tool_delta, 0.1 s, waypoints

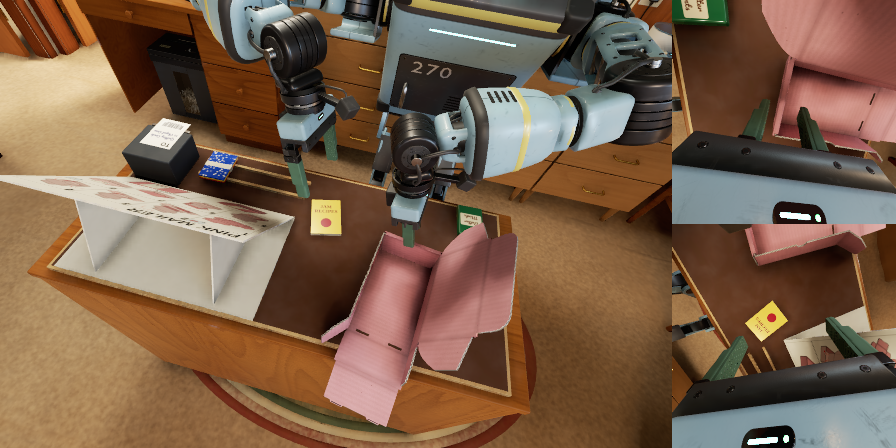R -2 422 424, 20 96 -19, -41 -10 -91, 110. L 190 516 363, 23 97 -11, -39 -1 -92, 40. Base. Camera 625, 6 81 59, 100 -7 0

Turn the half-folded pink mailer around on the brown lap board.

R501500500501499500500 L492500529500500501500 B500500500
